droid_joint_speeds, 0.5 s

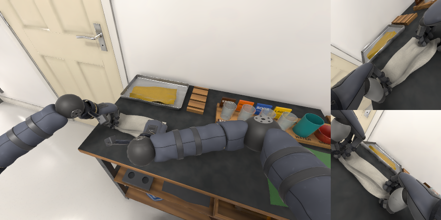R joints 72 1 -98 107 21 -104 105, 458 99 20, 25 -1 -97, 97 -5 25, 26, tips 15 27 124, 21 68 125, 4 68 125, -13 67 122, -28 69 109. L joints 25 60 -29 118 54 -66 20, 501 275 23, 2 -1 -100, -93 36 -2, 0, tips 16 -32 123, 22 -46 124, 8 -46 125, -13 -47 122, -28 -49 110. Torso joints 608. Base. Head 7 46. Camera 130 10 521, 69 8 -72, 12 -99 0

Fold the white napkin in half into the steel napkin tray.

[-0.01, 0.00, -0.01, 0.02, -0.01, -0.02, 0.01, 0.86, 0.000, 0.008, 0.000, 0.000, -0.010, 0.001, 0.000, -0.007, 0.001, 0.000, -0.012, 0.000, 0.000, -0.012, 0.000, 0.00, 0.00, 0.00, 0.00, 0.00, 0.00, 0.00, 1.00, 0.000, 0.000, 0.000, 0.000, 0.000, 0.000, 0.000, 0.000, 0.000, 0.000, 0.000, 0.000, 0.000, 0.000, 0.000, 0.000, 0.000, 0.000, 0.000, 0.00, 0.00]
